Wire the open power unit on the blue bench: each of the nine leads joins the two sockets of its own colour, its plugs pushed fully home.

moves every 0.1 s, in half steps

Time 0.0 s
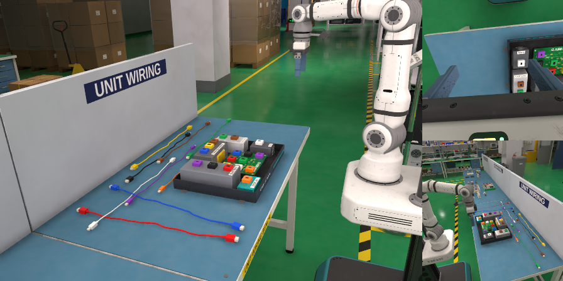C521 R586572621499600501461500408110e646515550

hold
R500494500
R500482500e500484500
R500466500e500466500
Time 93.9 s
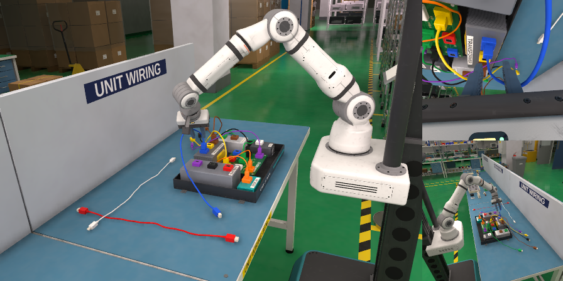C521 R480616568511583555401509506030e552519549

R476408504501426461500
R460418519502426458500
R443438530503428455500
R429458538504432453500
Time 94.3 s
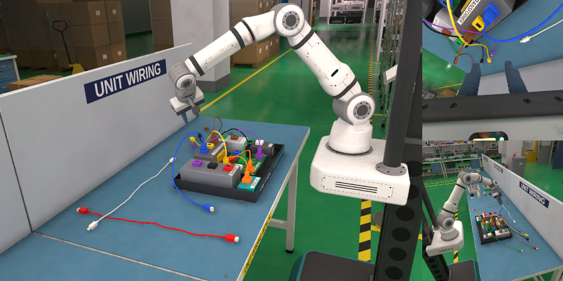C521 R473599571504580560417536458038e555516550

R422478541507434449500
R420494541508434447500
R424508542508436445500
R428520540507438443500
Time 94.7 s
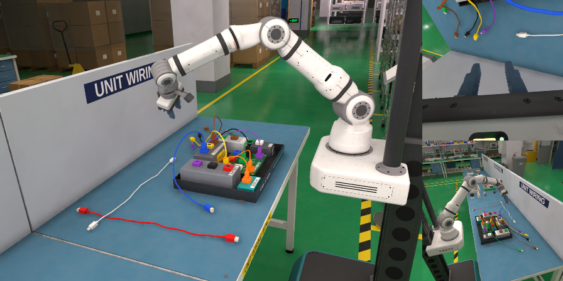C521 R458596579504576565461561431038e544527551

R436536535506440441500
R449552528505442439500
R465562521505444438500
R480568515503446434500
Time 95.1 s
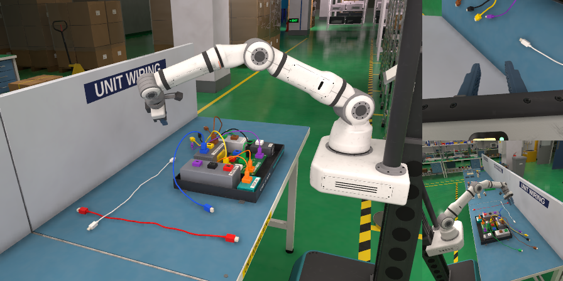C521 R447606585508571570518568429038e533544552

R489570509502448432500
R496574506501450433500
R500578506500452431500
R501580508500454431500
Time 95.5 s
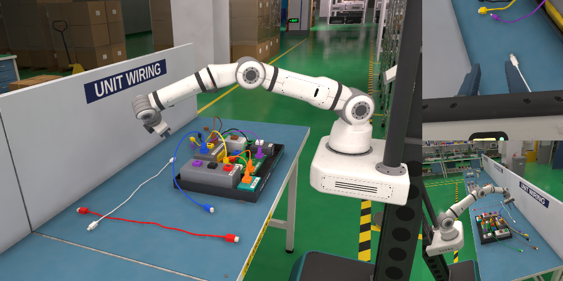C521 R445621587515565574569547445038e526559552

R503584512497456430500
R505586517496458432500
R508580525494468444500
R509570527496482465500
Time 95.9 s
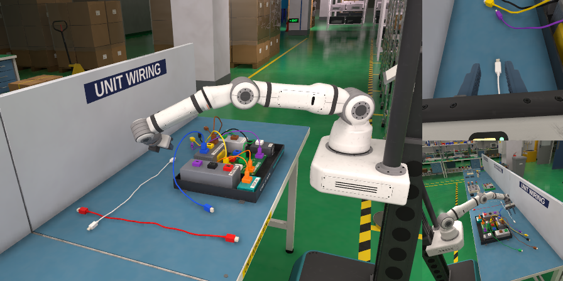C521 R446638590522559578594508468038e522576552

R509548522499494483500
R507524512
hold
hold
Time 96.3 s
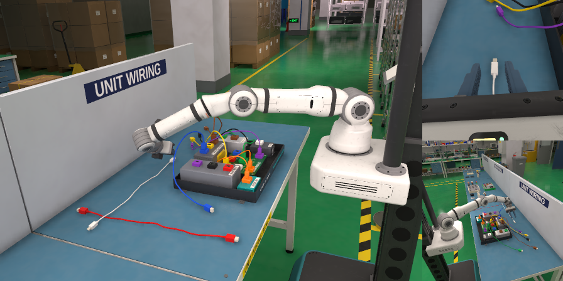C521 R447644593524557578595501470038e521581554

R499498498
hold
hold
R505514513499502498492
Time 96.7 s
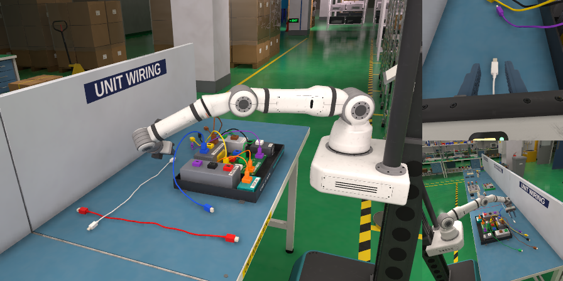C521 R447644593524557578595501470038e521581553

R511530526
R512542530
R509540522
R505534513
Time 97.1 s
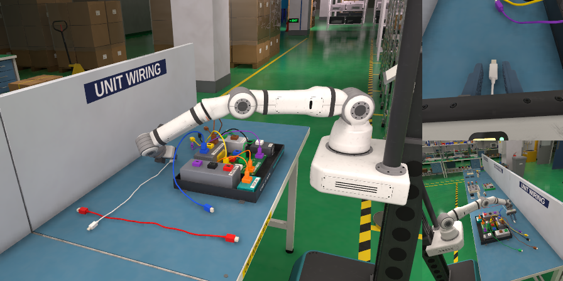C521 R449652598525557578595500469030e521583556

R503528507
R502514504
hold
hold
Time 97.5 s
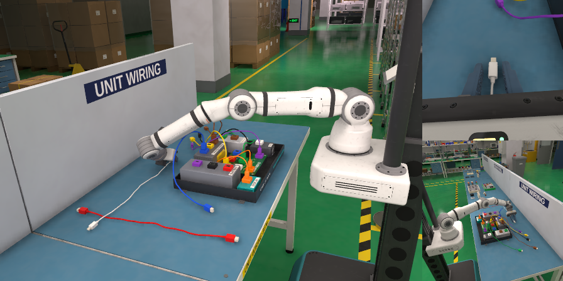C521 R449654599525557578595500469030e520585557

R500502500498500501470
hold
hold
hold
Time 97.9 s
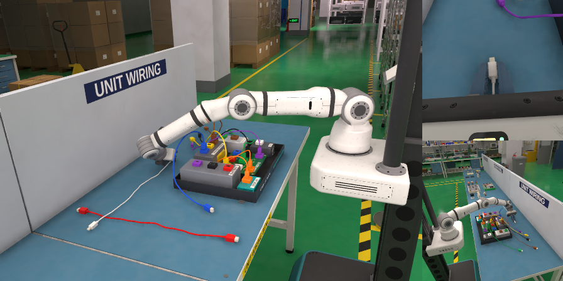C521 R449654599525558578595501469013e520585557

hold
hold
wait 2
R502468499499502498500
R505432496496508502500
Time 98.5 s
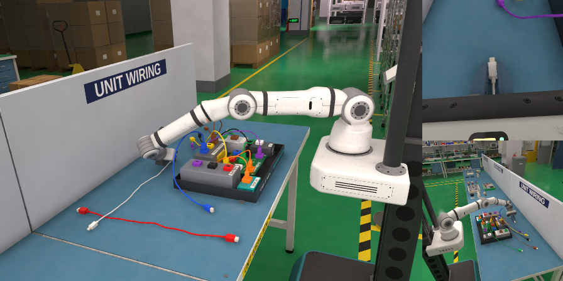C521 R449653599525558578595500469013e521584557

R516396487486532508500
R531390476475558512500
R540394466469574519500
R546402460470578523500
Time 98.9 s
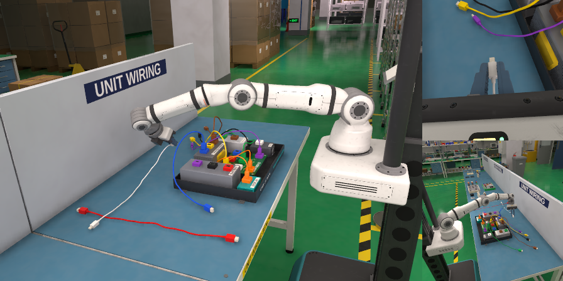C521 R454633595542570557580501440013e521576561

R549406456474578526500
R548414454477578529500
R550424454481578532500
R552430448484578535500
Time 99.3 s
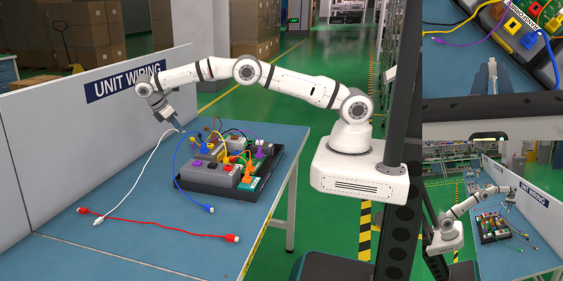C521 R462618587548584525545501411013e528553567

R554440448489578537500
R556450447495578536500
R560462447500578537500
R562470446506578536500
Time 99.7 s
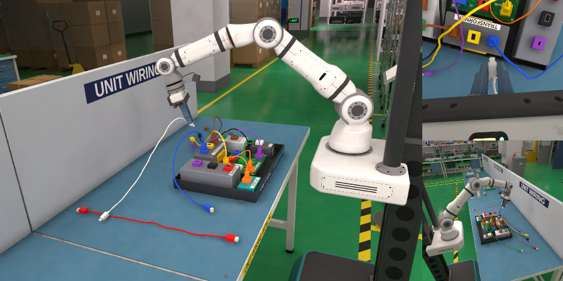C521 R474606575527596496486500401013e547523568

R563478448511578537500
R564486450516576534500
R565494454519572531500
R565498458521570526500
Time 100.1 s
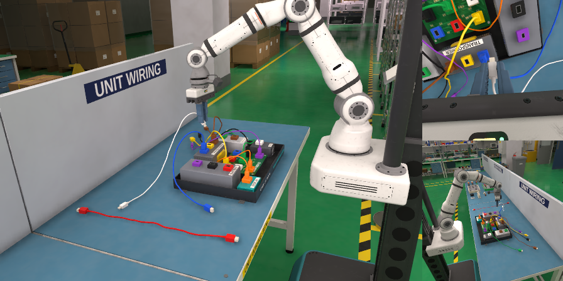C521 R487603565501600499438500422013e570504562

R560502462522566521500
R557506466522562517500
R555510467525558514500
R556516468526556511500
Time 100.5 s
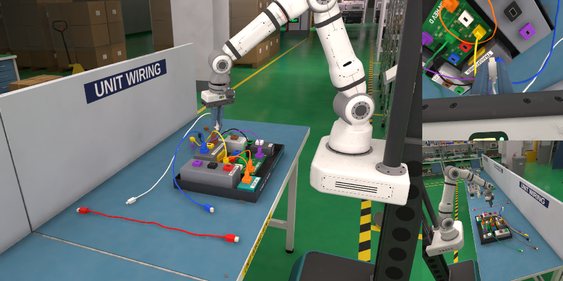C521 R498603559491599514413499451013e583498556

R555528471527556508500
R552540474526558506500
R545564484529564503500
R536588494535570501500
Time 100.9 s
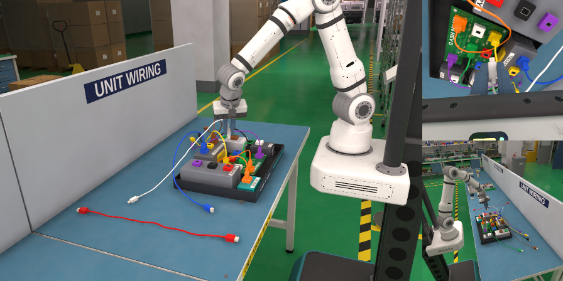C521 R510612553498593538400500494013e581500549

R532606509535572496500
R527608519533566495500
R523592525520544496500
R517570525508520499500
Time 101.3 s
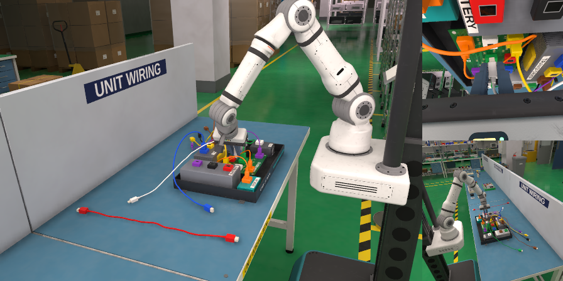C521 R515633556521582553407500537013e560513542

R509538516
hold
R500500500500500500500
hold
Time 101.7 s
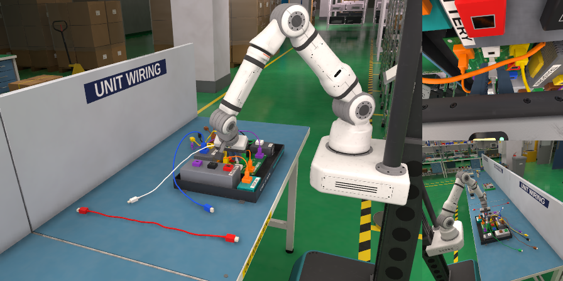C521 R516638558522582553408499539013e557516542

hold
R499504498512500497500
R498510496524500495500
R498516496519500494500
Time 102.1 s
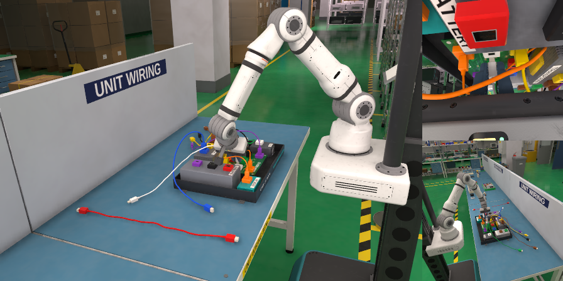C521 R516639557524576561408498539013e555518540

R499514498
R503508503
R502504504
R502502504
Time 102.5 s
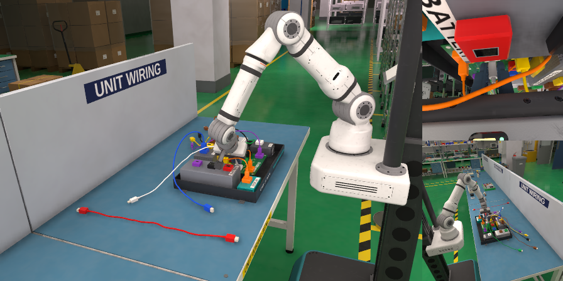C521 R516641557524575561408498539013e553521538

R502500506502500499500
R502502506
R500502504
R502504504
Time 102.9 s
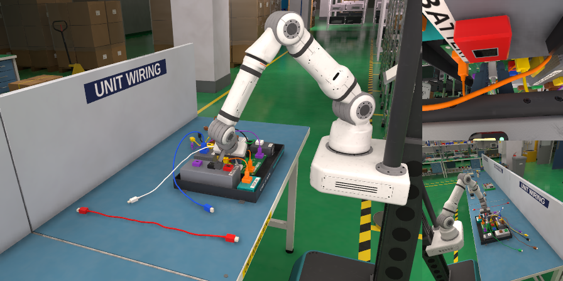C521 R516641557524575561408498539013e553521538

R503506501
R503510501
R502512504
R502510504
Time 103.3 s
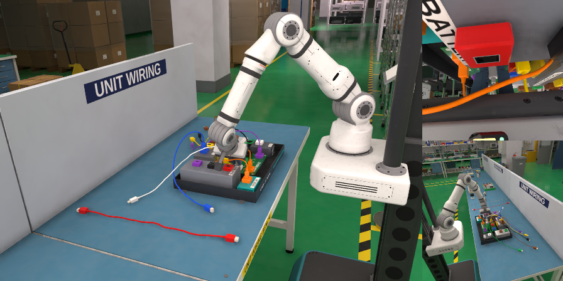C521 R516642557524575562408498539013e552522538

hold
hold
R502516504
R502524504
hold
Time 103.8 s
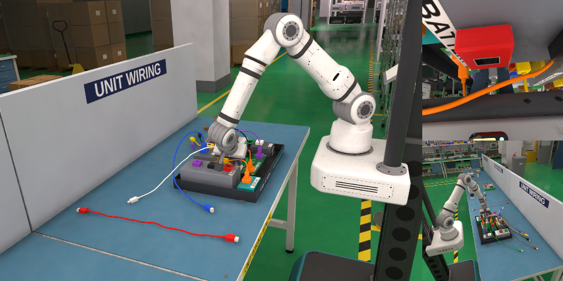C521 R516642557525574563408498539013e551522537

hold
R501518502
R501512502
hold
hold
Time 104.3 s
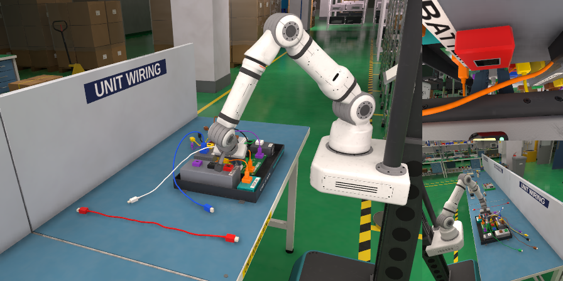C521 R516642557525574563408498539013e551522537

R501504502493500503500
R501498502486500503500
R501498502483500505500
R501498502483500507500
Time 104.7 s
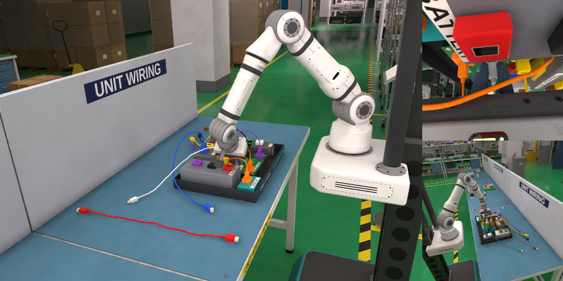C521 R516642558523579557408499539013e554519540

R500500500
R500502500496500502500
hold
hold
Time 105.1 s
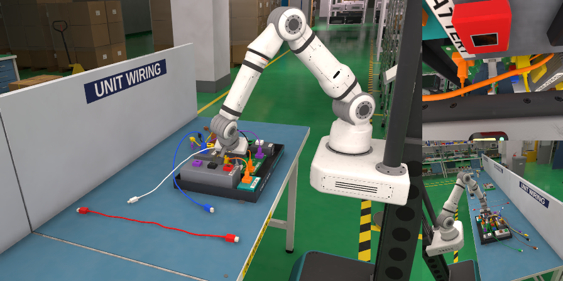C521 R516642558521582554408498539013e555518541

R500514500
R500522500
R500522500
R500512500
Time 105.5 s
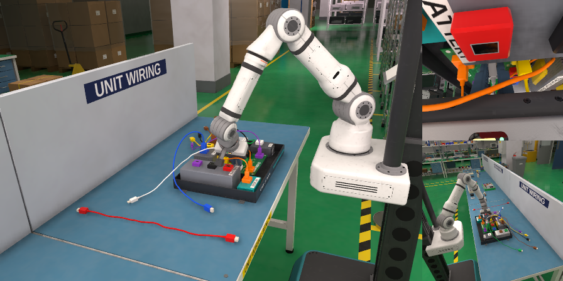C521 R516643558522581554408498539013e554519541

R500508500
R500502500
R500500500
hold
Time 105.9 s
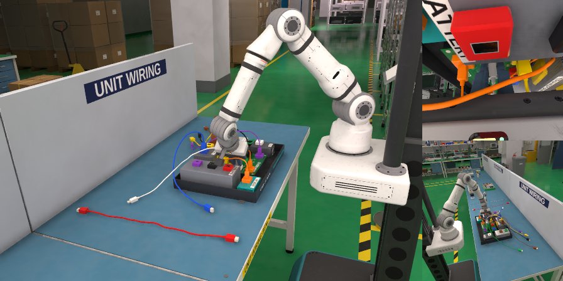C521 R516643558522582554408499539013e554519541

hold
R500500500498500501517
hold
hold
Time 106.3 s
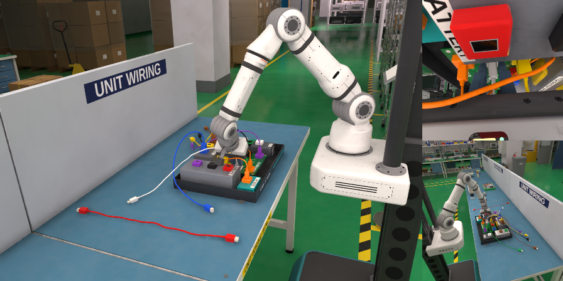C521 R516643558521582553408499539021e554518541

hold
hold
hold
R496486491
R490460476502500499500
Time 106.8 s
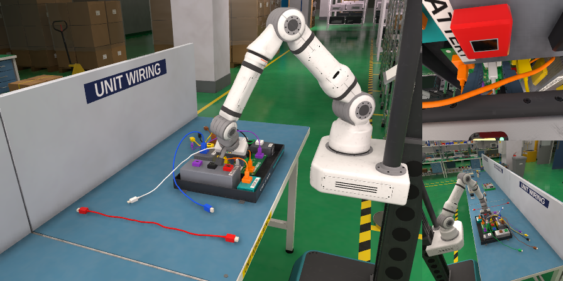C521 R516642557521582553408499539030e555518541

R483428464
R479402459
R473388466500500500508
R466382475
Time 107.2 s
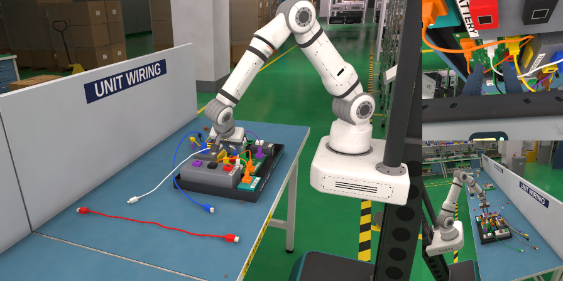C521 R513627551521582553408499539030e562512540

R444396480496502502500
R412424475487504505500
R385458467472510511500
R371484460456518520500
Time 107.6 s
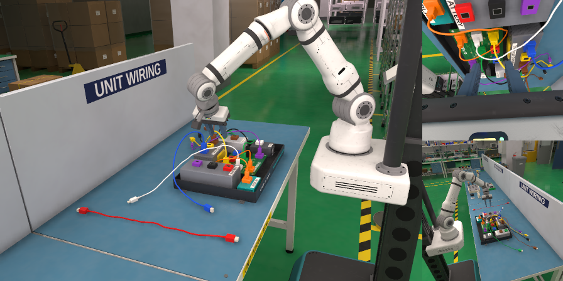C521 R496608544519587545409499542038e562512542

R368502457443522530500
R367512455435524537500
R369522454434524540500
R373532455434526544500
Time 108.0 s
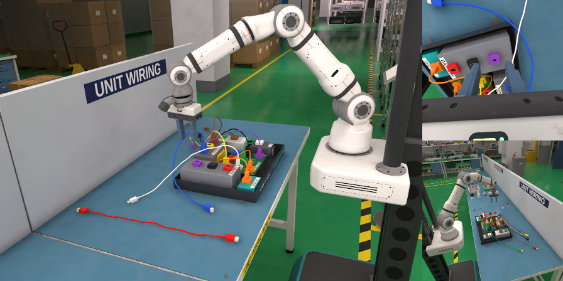C521 R470609535502600504417500556038e554517549

R381544458437526547500
R390554463440524548500
R404560470448522547500
R423560480457520542500
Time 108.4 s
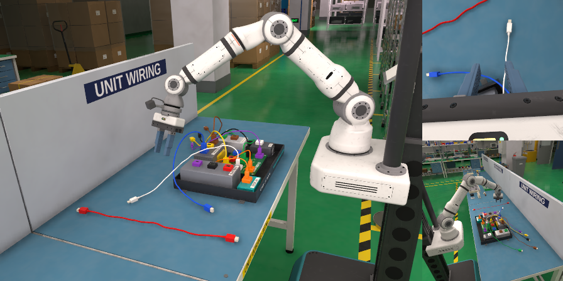C521 R448619527470589466427501568038e548523554

R440554486467518535500
R452550489473516530500
R459548491478514526500
R464546491479512524500
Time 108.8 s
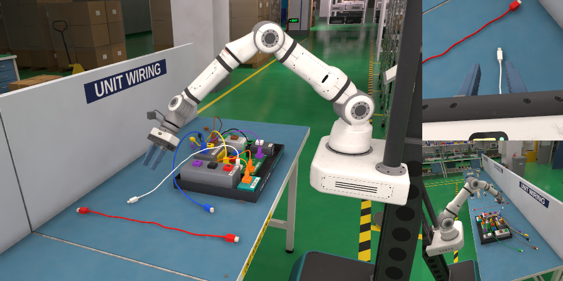C521 R437628524448572454434500575038e542529556

R465546488481510523500
R464548487483510522500
R468552485488508518500
R471552486491504510500
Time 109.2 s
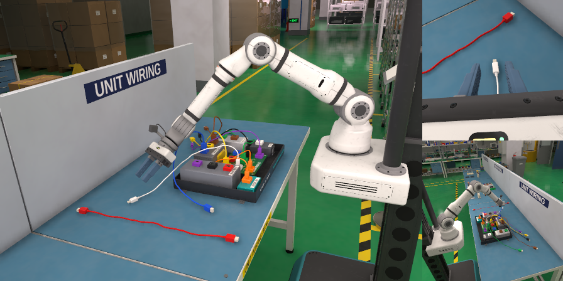C521 R430638522435558451439500579038e535539555

R480542489495502504500
R491522493
hold
hold
